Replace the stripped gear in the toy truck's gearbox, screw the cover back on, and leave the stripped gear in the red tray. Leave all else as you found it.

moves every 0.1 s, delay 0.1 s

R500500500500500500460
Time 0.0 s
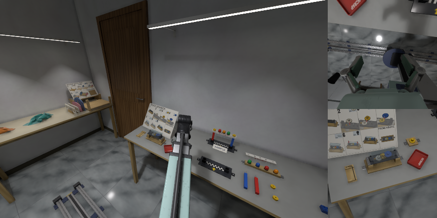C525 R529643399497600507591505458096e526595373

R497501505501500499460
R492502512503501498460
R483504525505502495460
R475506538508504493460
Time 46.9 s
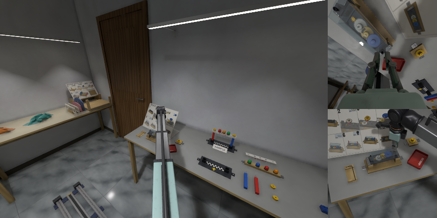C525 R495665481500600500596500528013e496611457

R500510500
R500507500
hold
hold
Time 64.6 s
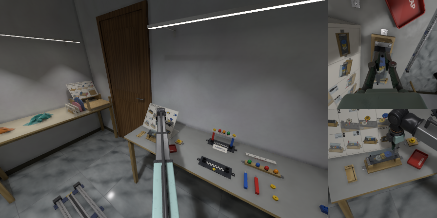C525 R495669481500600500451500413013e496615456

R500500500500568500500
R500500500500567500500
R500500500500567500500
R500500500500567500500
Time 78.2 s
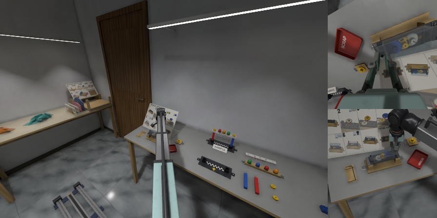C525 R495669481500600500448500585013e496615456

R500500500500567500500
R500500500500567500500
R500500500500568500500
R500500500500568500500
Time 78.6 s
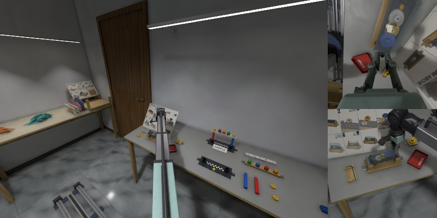C525 R495669481500600500537500593013e496615457

R500500500501568500500
R500500500501563500500
R500500500500544500500
R500500500500519500487
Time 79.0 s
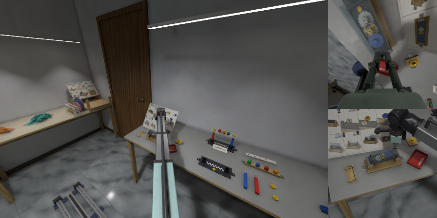C525 R495669481500600500592500538013e496615456

R500500500500484500500
R500500500500456500500
R500500500500439500500
R500500500500434500500
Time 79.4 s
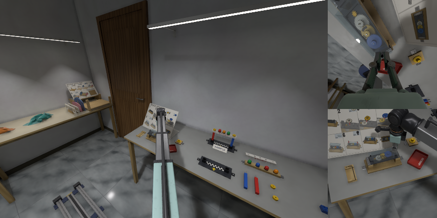C525 R495669481500600500582500558006e496615456

R500500500500433500500
R500500500500433500500
R500500500500433500500
R501500500500432500500
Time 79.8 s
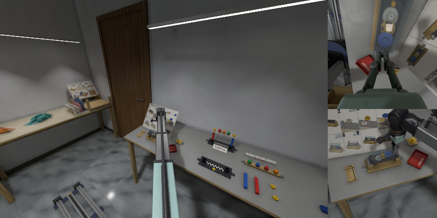C525 R495669481500600500524500597005e496615456

R501500500500432500500
R500500500500432500500
R500500500500433499500
R500500500500433499500
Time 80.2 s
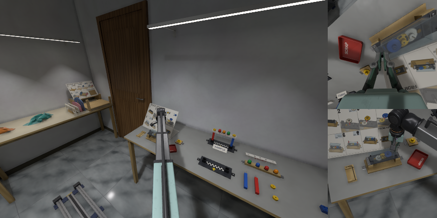C525 R495669481499600500444500583005e496615456

R500500500500433500500
R500500500500432500500
R500500500500432500500
R500500500500432500500
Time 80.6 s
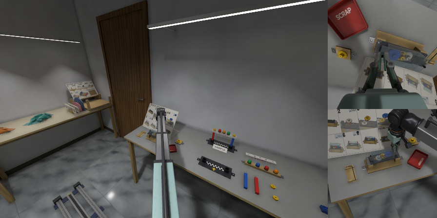C525 R495669481500600500401500515005e496615456

R500500500500433500500
R500500500500433500500
R500500500500433500500
R500501500500432500500
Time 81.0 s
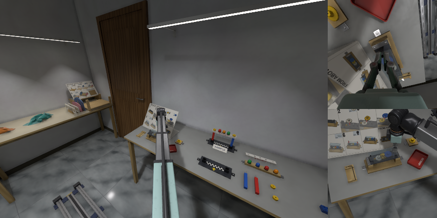C525 R495669481500600500429500430005e496615457

R500501500500432500500
R500501500501432500500
R500501500501433500500
R500501500500433500500
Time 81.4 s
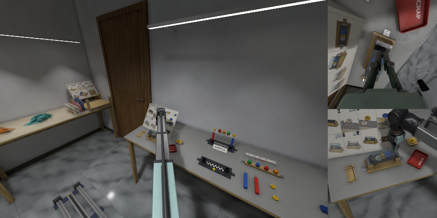C525 R495669481500600500504500400005e496615456

R500501500500433500500
R500501500500432500500
R500501500500432500500
R500501500500436500500
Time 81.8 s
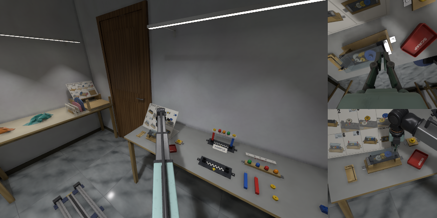C525 R495669481500600500569500428005e496615456

R500501500500456500500
R500501500500478500500
hold
hold
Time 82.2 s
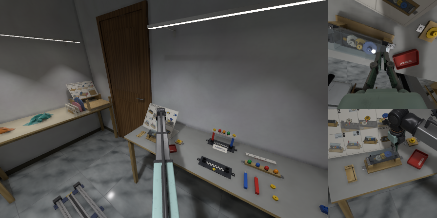C525 R495669481500600500598500479005e496615457

R500501500500500500500
hold
R500501500500500500510
R500501500500501500507
hold
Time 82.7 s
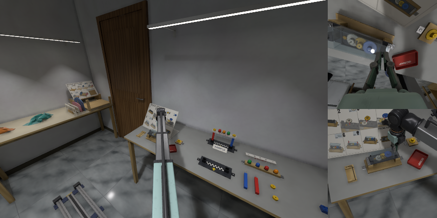C525 R495669481500600500598500480009e496615456

hold
R500500501500501500500
R500498500500508500500
R500495500500518500500
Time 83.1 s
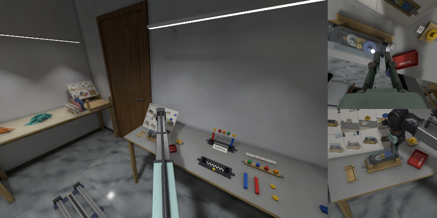C525 R495669481500600500598500479013e496615457

R500491500500534500500
R500487501500549501500
R499486502501560502500
R497486502501564504500
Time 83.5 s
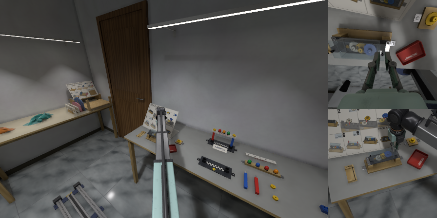C525 R495665481499600500579501439013e497611456

R495488503501566507500
R494490504501566510500
R492492505501566513500
R492493505500566515500
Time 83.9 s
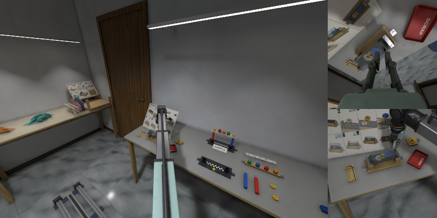C525 R494662482494600504521505402013e498609455

R491493506498565517500
R491493506495564519500
R491494506493564521500
R491495506491563522500
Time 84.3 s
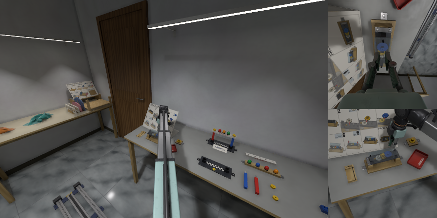C525 R490659485479597514436497423013e503608452

R492496505489562523500
R493498505486561524540
R493500505484560525540
R493501505482559527540
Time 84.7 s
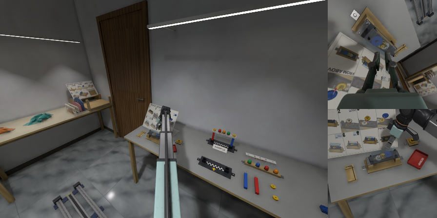C525 R488657486467592521406471481014e506609449

R492502504481558528539
R493503504479557529500
R494505504477555531500
R494506504475553532500
